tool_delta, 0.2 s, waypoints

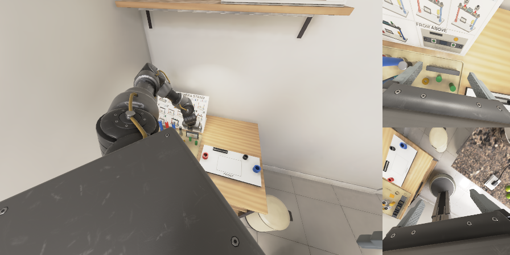R 340 299 -53, 0 100 0, 53 0 -85, 110. L 13 720 625, 11 92 37, 96 0 -28, 110. Base. Head 58 49. Camera 835, 0 75 66, 100 0 0

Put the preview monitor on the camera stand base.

R500500500 L498498512501500497500 B500500500 E499500
